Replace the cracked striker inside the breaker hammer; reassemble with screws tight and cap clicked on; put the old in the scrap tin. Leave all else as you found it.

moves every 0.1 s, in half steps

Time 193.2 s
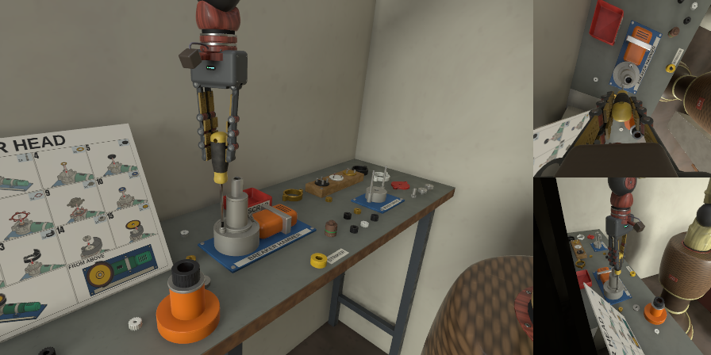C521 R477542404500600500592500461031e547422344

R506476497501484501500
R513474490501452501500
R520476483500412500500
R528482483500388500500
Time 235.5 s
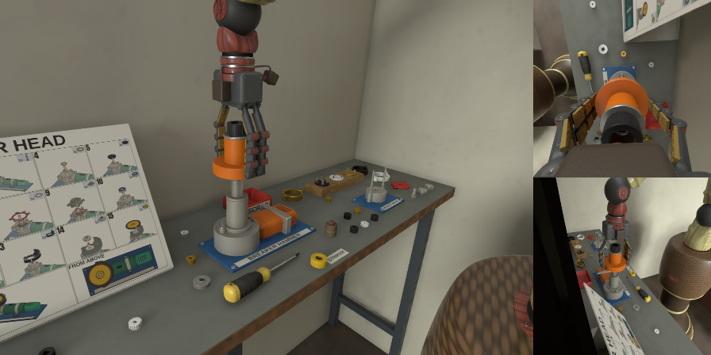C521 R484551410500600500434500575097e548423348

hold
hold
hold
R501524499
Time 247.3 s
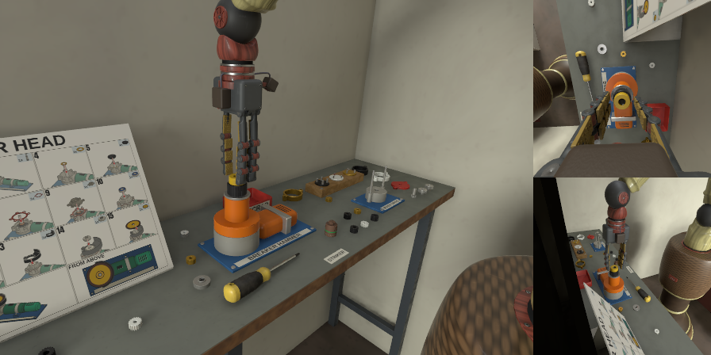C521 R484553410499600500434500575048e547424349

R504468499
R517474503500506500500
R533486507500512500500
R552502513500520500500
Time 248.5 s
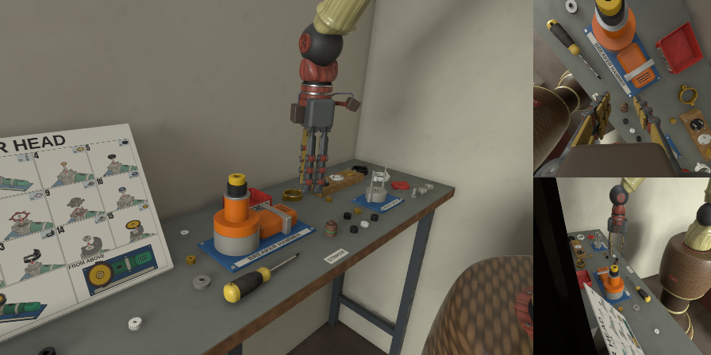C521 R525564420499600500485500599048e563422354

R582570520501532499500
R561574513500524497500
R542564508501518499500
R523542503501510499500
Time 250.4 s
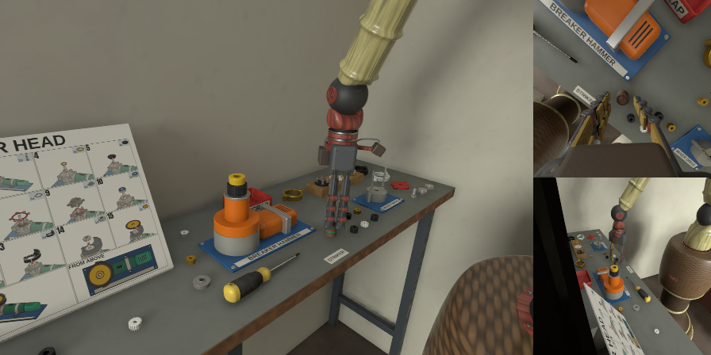C521 R540588424500600500505500600048e564432367

R499538499
R500518497
hold
hold
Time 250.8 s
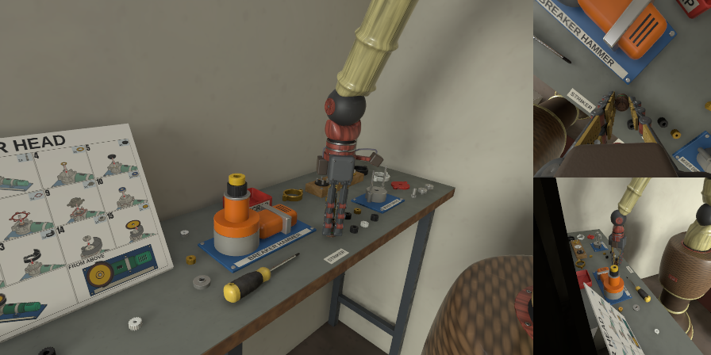C521 R540592424500600500505500600027e562436370

hold
hold
hold
hold
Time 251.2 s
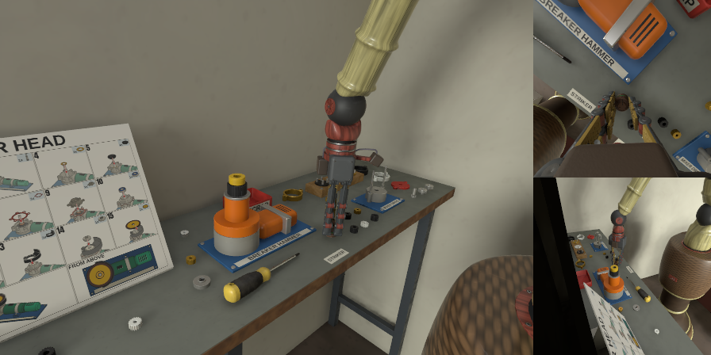C521 R540592424500600500505500600026e562436370

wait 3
R501472499
R499448501
R493426513500504500500
R486424523500508500500
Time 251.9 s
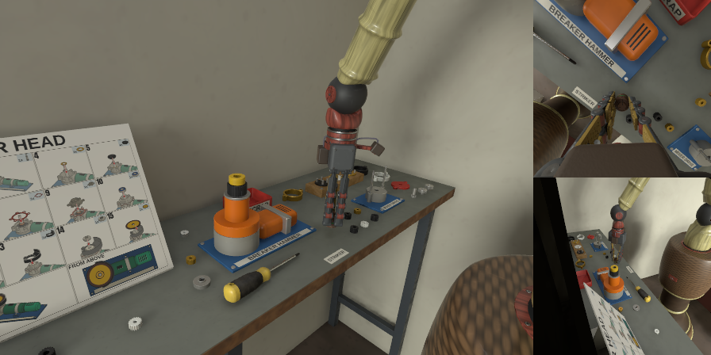C521 R539584425500600500506500600026e564431366

R472430542500514500500
R462442555500520500500
R448460567500526500500
R438470571500528500500
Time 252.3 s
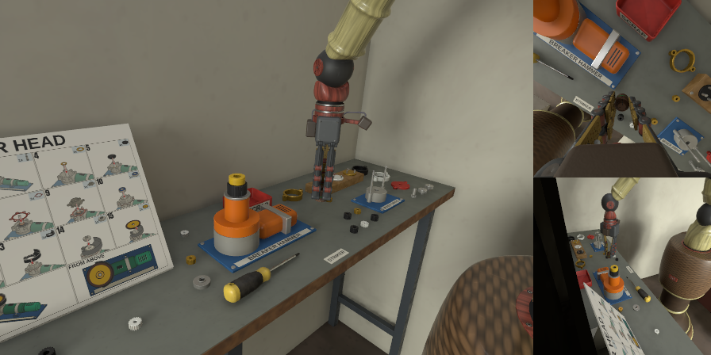C521 R532573436500600500518500598026e562430367

R428482567500530500500
R421488562501532501500
R417496552501532501500
R414500544501532501500
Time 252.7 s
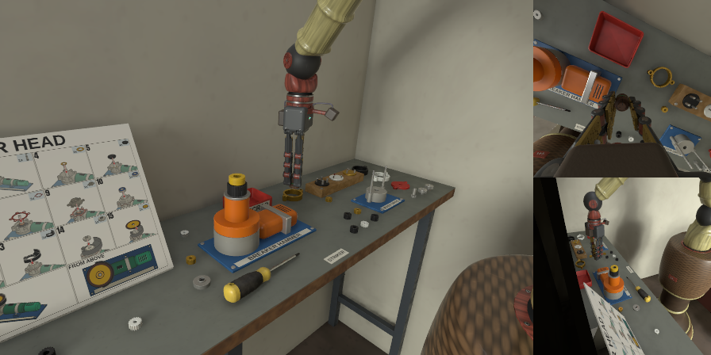C521 R516571449500600499539501592026e554437375

R407504534501532501500
R405508527501530501500
R411510519503526500500
R424512511501522501500
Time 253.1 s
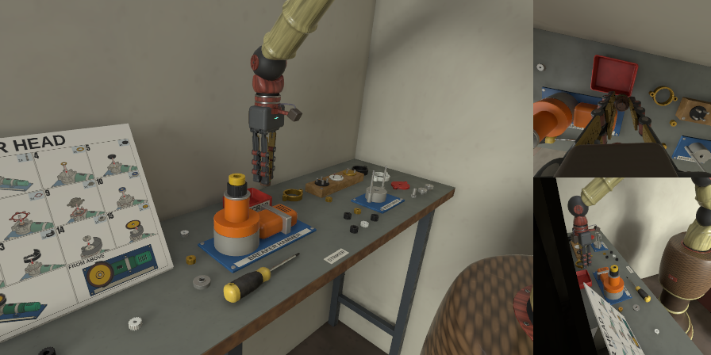C521 R498573455501600499557500582026e544446380

R441512506503518503500
R459512501501514501500
R479512496
R493510496
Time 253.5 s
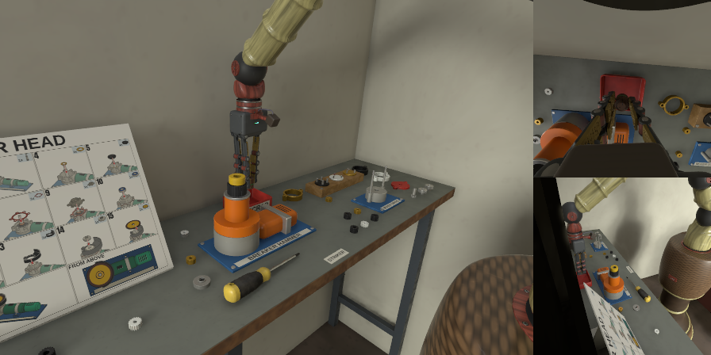C521 R488577457500600500565500576026e539452382

R501510496
R503506497
R501504499
R501500499
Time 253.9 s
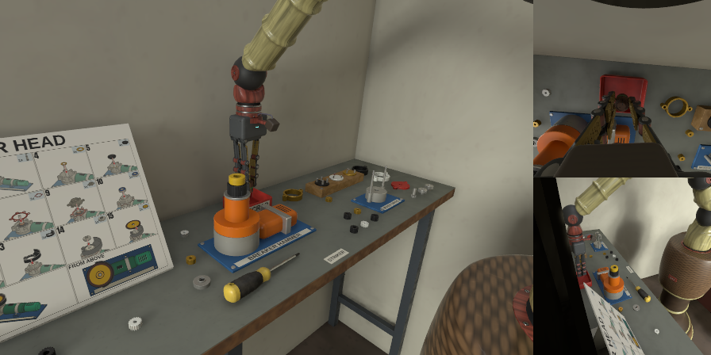C521 R488579456500600500565500576026e538453382

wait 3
R500496497
hold
hold
R501496496
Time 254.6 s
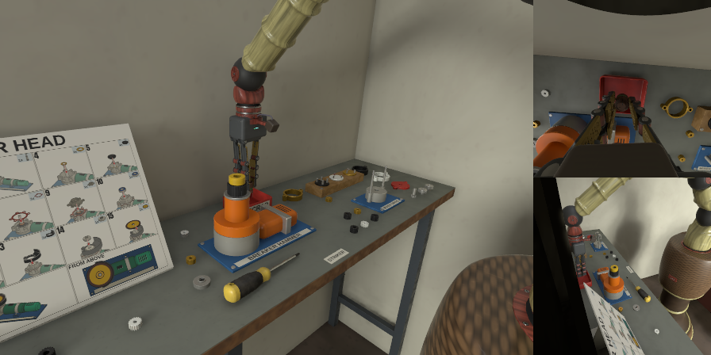C521 R488580457500600500565500576026e538453383

R501496496
hold
hold
R501518499
R503538500
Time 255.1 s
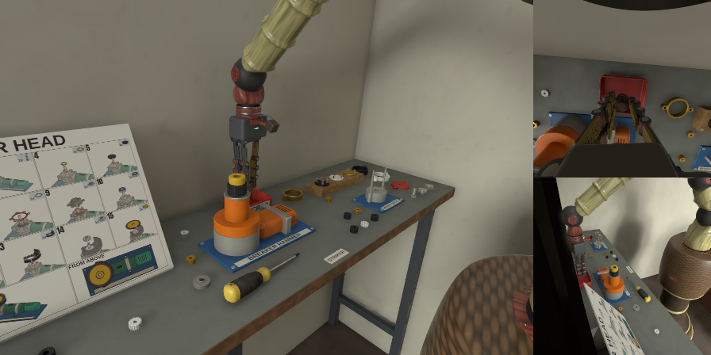C521 R488580457500600500565500576026e538454383

R503550500
R500538500
R500526497
R501516496
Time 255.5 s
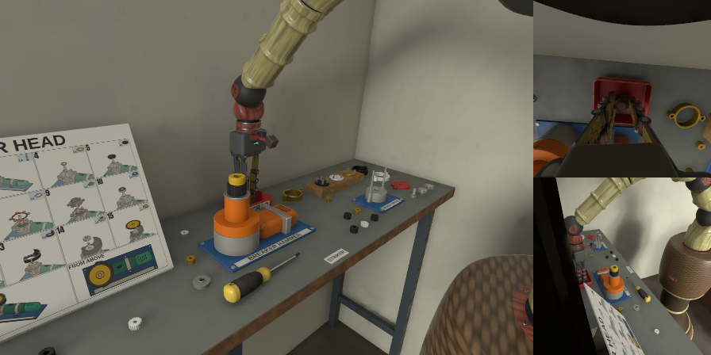C521 R488590457500600500565500576026e536459386

R501504496
hold
hold
R500498497500500500510
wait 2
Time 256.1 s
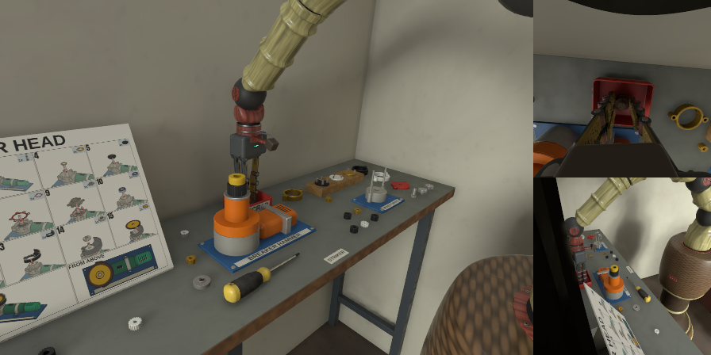C521 R488591457500600500565500576026e536459386

hold
hold
hold
hold
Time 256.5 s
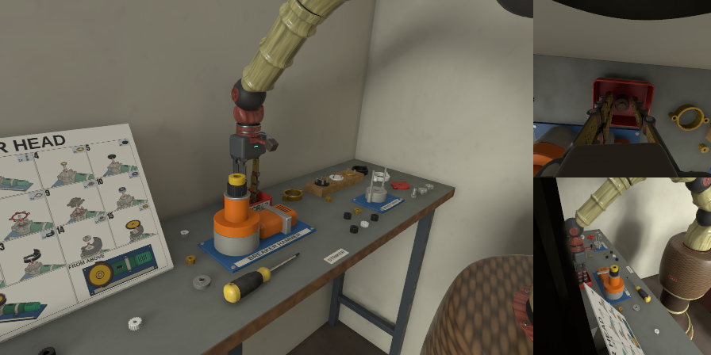C521 R488591457500600500565500576036e536460386

hold
R503490497
R501462499
R500426497
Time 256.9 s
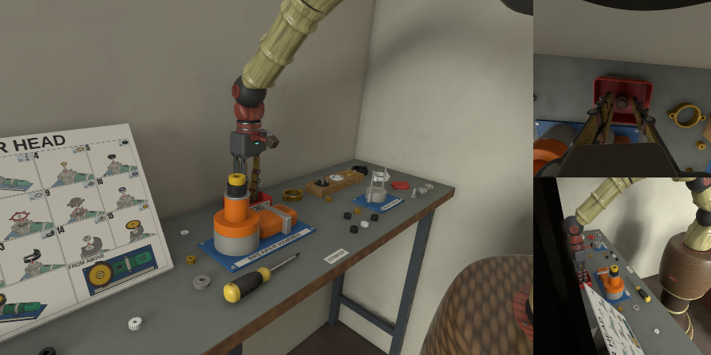C521 R488587457500600500565500576036e537458385

R503394494
R510386484500500500524
R517384475
R521386467
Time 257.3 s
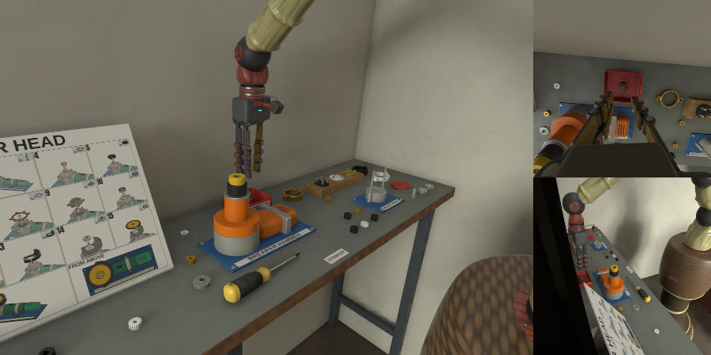C521 R490565454499600501565500576038e541446378

R524388462
R524394462
R521412467
R516436476
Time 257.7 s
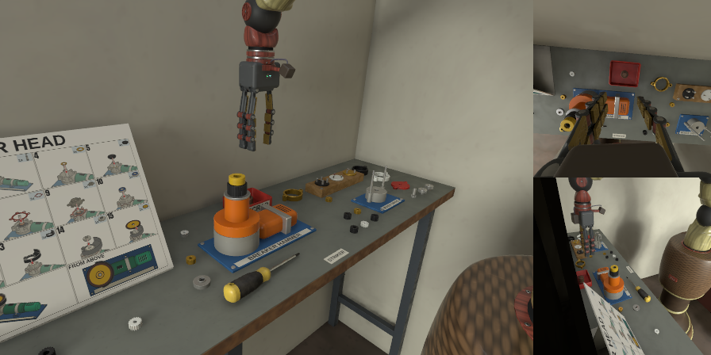C521 R495546447499600501565500576060e548433368

R508466486
R503486494
hold
hold
